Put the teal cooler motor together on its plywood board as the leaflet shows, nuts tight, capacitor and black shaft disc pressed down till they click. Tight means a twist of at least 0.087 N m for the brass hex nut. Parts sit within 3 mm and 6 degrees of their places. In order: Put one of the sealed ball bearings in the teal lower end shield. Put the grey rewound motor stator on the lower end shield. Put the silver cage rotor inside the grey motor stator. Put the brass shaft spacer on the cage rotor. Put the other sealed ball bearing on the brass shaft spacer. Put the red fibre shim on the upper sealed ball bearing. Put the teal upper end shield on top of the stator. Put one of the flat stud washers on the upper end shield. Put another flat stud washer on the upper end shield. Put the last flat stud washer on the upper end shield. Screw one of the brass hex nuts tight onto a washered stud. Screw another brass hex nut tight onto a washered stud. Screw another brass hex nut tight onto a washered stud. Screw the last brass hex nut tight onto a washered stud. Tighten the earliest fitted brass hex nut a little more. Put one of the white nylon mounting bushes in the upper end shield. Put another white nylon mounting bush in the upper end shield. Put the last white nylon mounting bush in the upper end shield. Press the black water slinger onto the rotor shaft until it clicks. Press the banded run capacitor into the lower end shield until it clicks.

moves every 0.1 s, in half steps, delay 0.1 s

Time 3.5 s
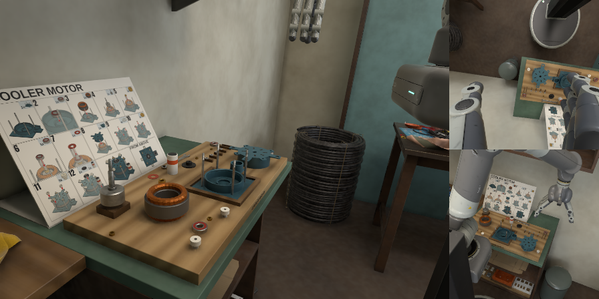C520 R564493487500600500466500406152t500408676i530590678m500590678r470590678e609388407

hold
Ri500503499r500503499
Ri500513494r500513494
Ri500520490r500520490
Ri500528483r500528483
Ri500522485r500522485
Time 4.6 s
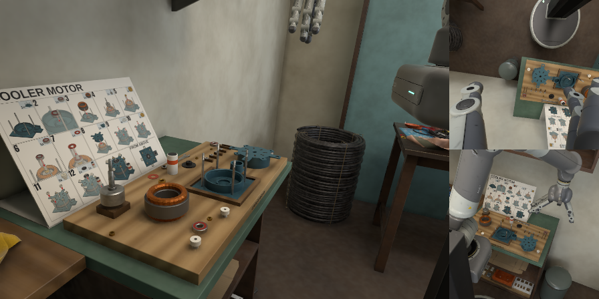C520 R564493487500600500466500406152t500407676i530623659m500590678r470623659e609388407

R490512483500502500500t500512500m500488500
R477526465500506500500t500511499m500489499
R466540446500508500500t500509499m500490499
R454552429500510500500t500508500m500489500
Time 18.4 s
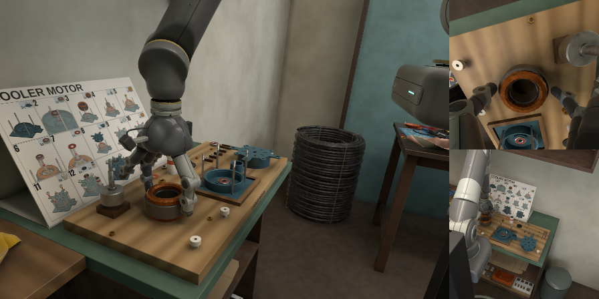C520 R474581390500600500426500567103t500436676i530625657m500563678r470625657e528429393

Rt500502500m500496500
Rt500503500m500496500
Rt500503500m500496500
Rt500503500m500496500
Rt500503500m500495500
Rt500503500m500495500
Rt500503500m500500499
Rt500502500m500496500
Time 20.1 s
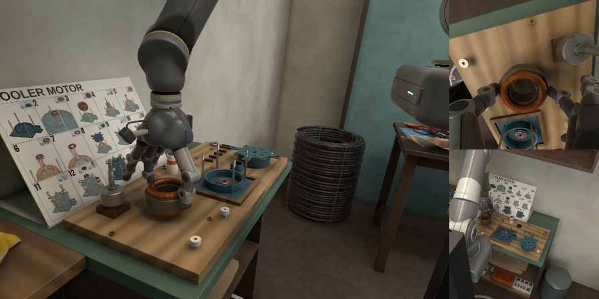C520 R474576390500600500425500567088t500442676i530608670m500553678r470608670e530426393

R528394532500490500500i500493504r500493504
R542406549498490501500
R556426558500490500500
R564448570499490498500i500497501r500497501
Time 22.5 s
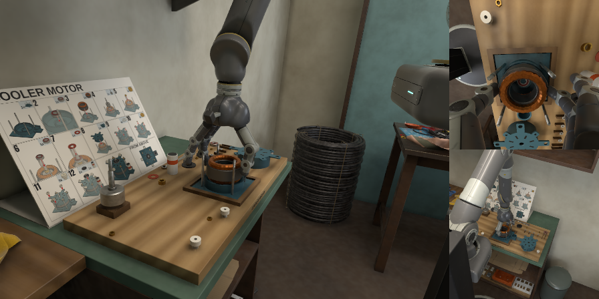C520 R505576425500600500414500551088t500442676i530595677m500553678r470595677e546416416

R500504500
R502498499
hold
hold
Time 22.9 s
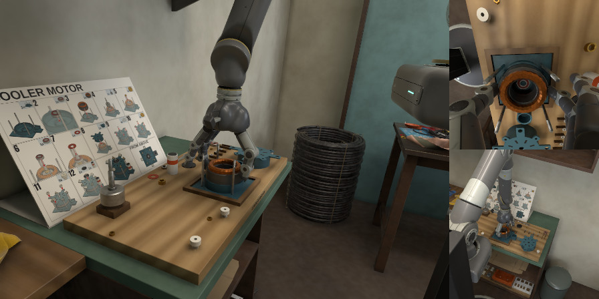C520 R505578425500600500414500551088t500442676i530595677m500553678r470595677e545418417

hold
R500500500t500517499m500475497
Rt500506500m500491500
Rt500499500m500501500
Rt500498500m500502500
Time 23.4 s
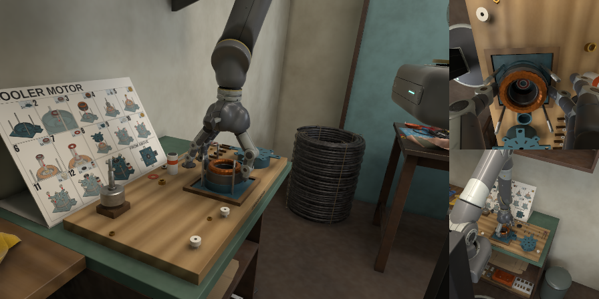C520 R505578425499600500414499551089t500441676i530595677m500553678r470595677e544418416

Rt500498500m500503500
hold
R502498499m500501500
R502486499
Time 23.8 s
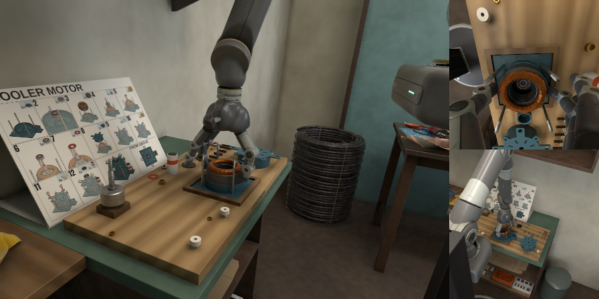C520 R505578425500600500414500551094t500438676i530595677m500556678r470595677e544418417

R500470500t500498500i500507497m500504500r500507497
R501464502i500515492m500507500r500515492
R500466500t500497500i500520488m500507500r500520488
R502480499t500499500i500519487r500519487
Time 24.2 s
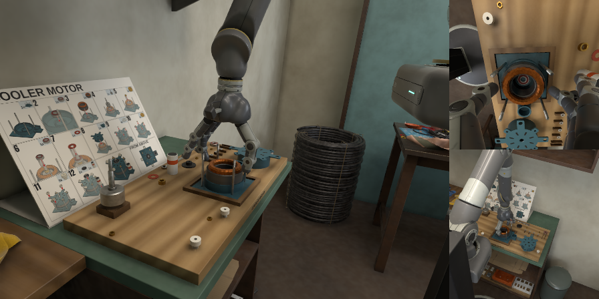C520 R506572425499600500414500551100t500437676i530604672m500561678r470604672e548415416

R500492500i500514490r500514490
Rt500499499i500510492r500510492
Rt500499499
R500498500t500501499i500503497m500496500r500503497
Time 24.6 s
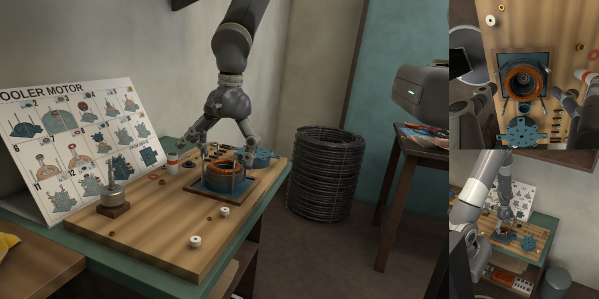C520 R505570425500600500414500551104t500435676i530623659m500563678r470623659e550413415

R500486500t500510500m500488500
R496472498t500512500m500488500e518484497
R478456486m500488500e519480489
R457448474t500506500m500488493e511480477
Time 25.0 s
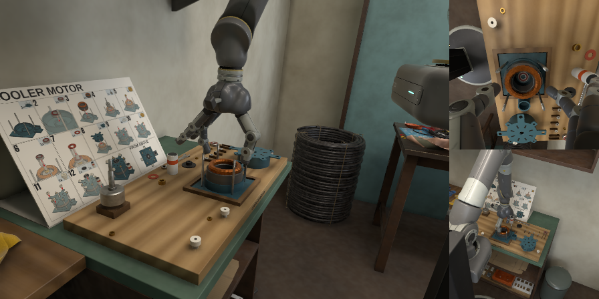C520 R505566424500600500414500551086t500444676i530622660m500553678r470622660e551411415

R436454462t500504500m500488489e493490470
R421466451499502498500t500505500m500487483e476504470
R415478450t500511491m500489488e467516472
R416486452t500512487m500489493e464522474
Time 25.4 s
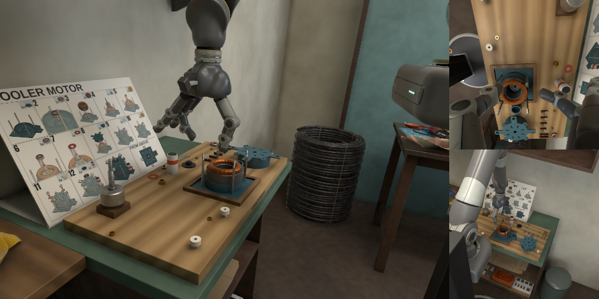C520 R490557415500600500415500552063t500449676i530622660m500536664r470621660e551409409

R422490453t500512484m500490498e462524478
R423494454501500502500t500511488m500495499e462526478
R427498456t500508493m500495500e462530478
R431502458500502500500t500506497
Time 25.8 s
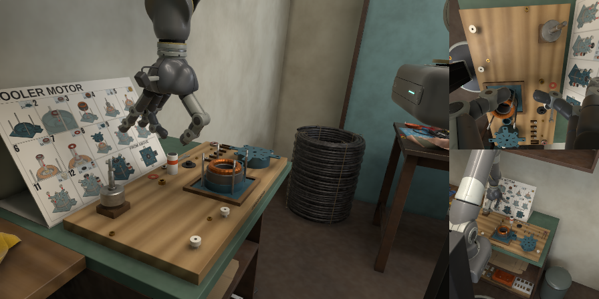C520 R472555405500600500415500552037t500465659i530621660m500526660r470621660e542414404

R432502460t500504500
R433504462t500504501
R440504464501500502500t500504501
R445506468t500504500i500503497m500498499r500503497
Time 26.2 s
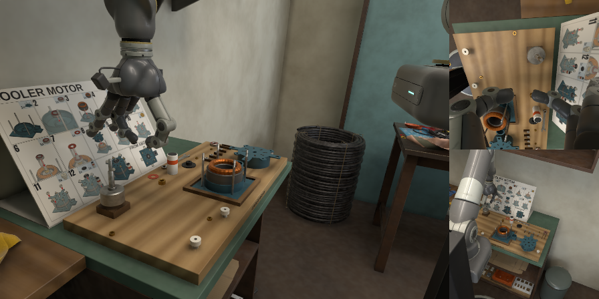C520 R458556396501600500415501553029t500471657i530622660m500523660r470621660e534422399

R452506470t500505499i500500499m500495498r500500499
R461506476t500500501i500503497m500499500r500503497
R470506482t500501501i500503497m500502501r500503497
R479506488i500506495r500503497
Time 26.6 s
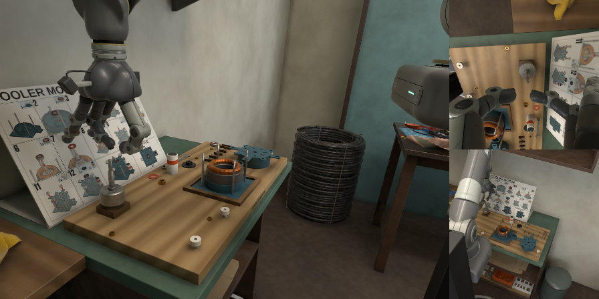C520 R448557390501600500415501553023t500474658i530619662m500521659r470619662e528429395

R487506492i500503497r500503497
R492504496i500505496r500503497
Ri500503497r500503497
Rr500504497
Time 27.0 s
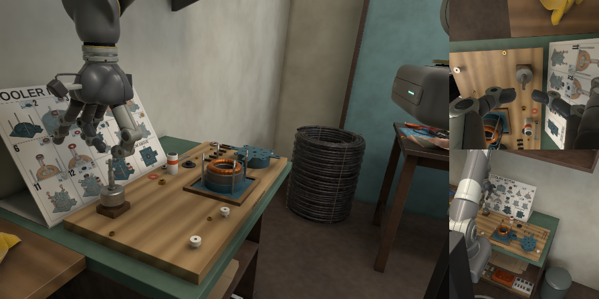C520 R445558389501600500415500553026t500474658i530623659m500523660r470617664e526432393

hold
hold
R501516502r500505496
R500532503r500505496
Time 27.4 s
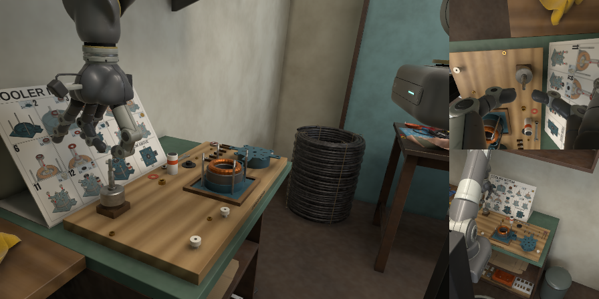C520 R445558389500600500415500553026t500474658i530625657m500523660r470620661e526432393

R498548501498500501500r500504496
R500556500
R501546502r500503497
R500528500r500503497
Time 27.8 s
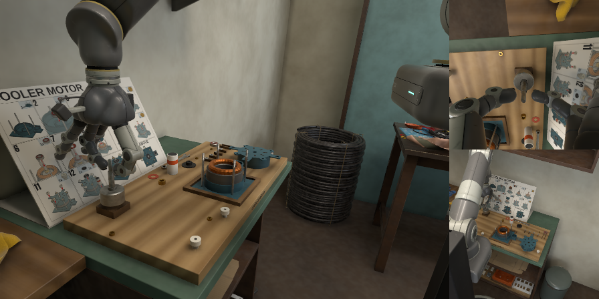C520 R445569389500600500415500553026t500474658i530625657m500523660r470621660e523438394

R500512500
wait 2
Rr500503497
Rt500504500m500496500r500504496
Rt500505500m500495500
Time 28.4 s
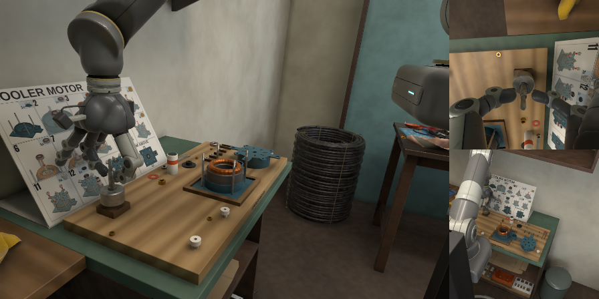C520 R445572389500600500415500553026t500474658i530625657m500523660r470620661e522440394

Rt500505500m500495500
Rt500504500m500495500
Rt500503500m500495500
Rt500503500m500495500
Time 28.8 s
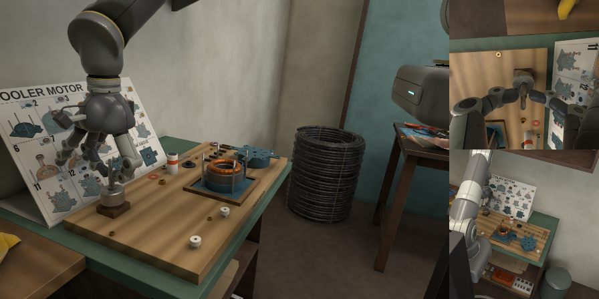C520 R445572389500600500415500553015t500479658i530625657m500518660r470620661e522440394

Rt500504500m500495500
Rt500504499m500495500
Rt500501498m500496498
Rt500506495i500494505m500489493r500501499
Rt500510493i500493506m500482488r500498502
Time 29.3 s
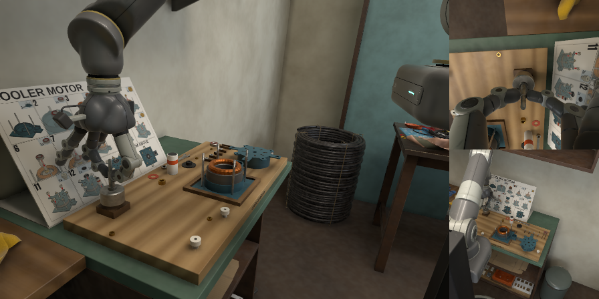C520 R445572389500600500415500553008t500482659i530625657m500513661r470620661e522440394

Rt500512493i500493506m500481488r500494505
R502496499t500513493i500492506m500481488r500493505
R502488499i500492506m500481489r500493505
R500478500i500492506r500495504
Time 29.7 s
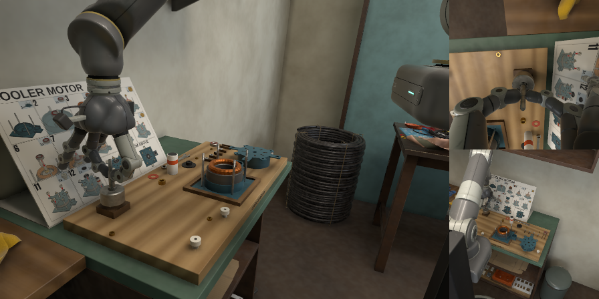C520 R445572389500600500415500553006t500483657i530617664m500512659r470614666e522440394

R505456504i500492505m500480488r500494504
R514436510i500492505r500496503
R535424522i500492505m500480487r500499501
R558426533499502498500i500492504
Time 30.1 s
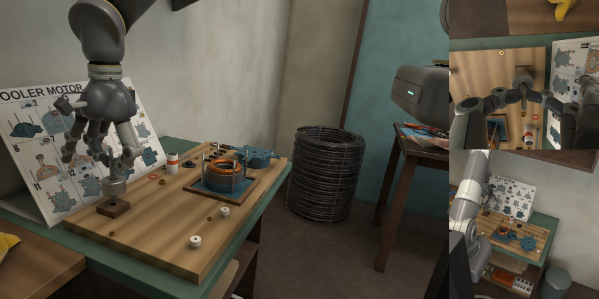C520 R446564390499600500415500553005t500483658i530606670m500512660r470605672e525434394

R575438543
R582452550e561434530
R585464550i500496502e558442530
R586472552500502497500e559448524
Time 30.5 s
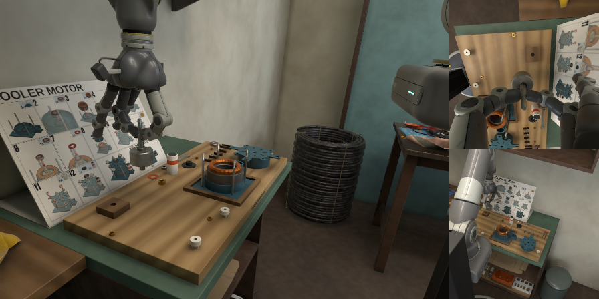C520 R461551399499600499416500554005t500483657i530598675m500512660r470608670e537418399

R588478550
R588484550
R586490552499502498500
R585494550
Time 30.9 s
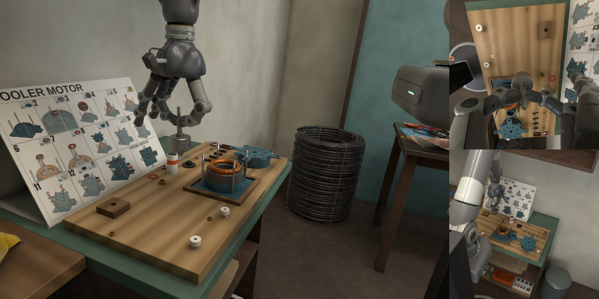C520 R480546410499600500416500554005t500483658i530595676m500512660r470608670e550407404

R584502548
R581510548502502499500
R568520540
R550524528
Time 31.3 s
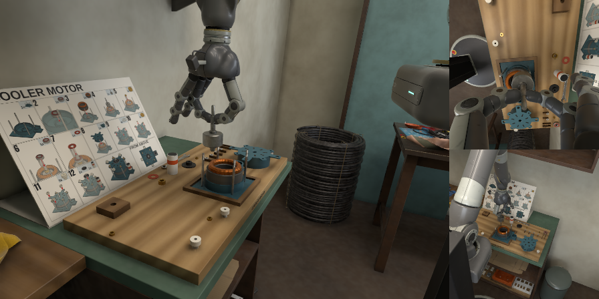C520 R498548421499600500417500556005t500483657i530595676m500512660r470608670e560402408

R528526515
R509522506
R501510502
hold
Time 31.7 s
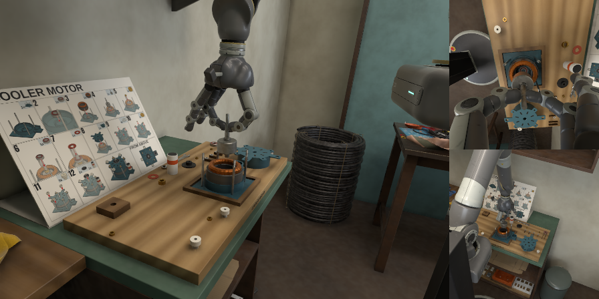C520 R505554425500600500417500556005t500483657i530595676m500512660r470608670e560403411

R502496499
hold
R500498500
R500508500500500503500
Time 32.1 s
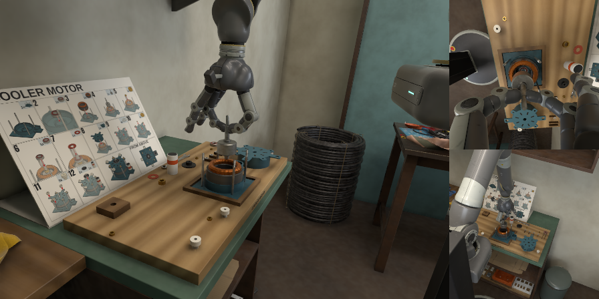C520 R505554425500600500417500556005t500483657i530595676m500512660r470608670e560403411

R500518497501500504500
R503532498501500504500
R502540499500500507500
R502542499t500511494i500499500m500480486
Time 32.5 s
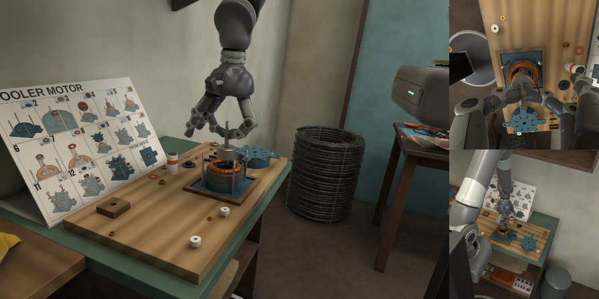C520 R505559425497600500417498556005t500483658i530595676m500512660r470608670e558405412

R500540500
R500536500
R502528499
R500518500
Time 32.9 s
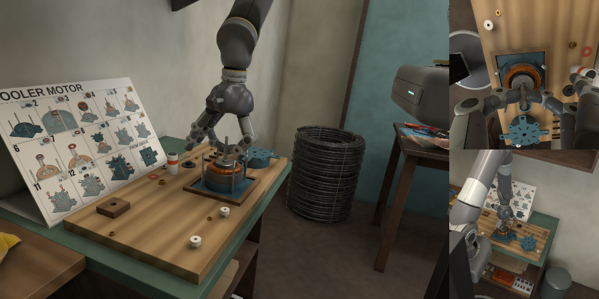C520 R505568425495600500417496556005t500483658i530594676m500512660r470608670e552411415

R500512500
hold
hold
R502496499
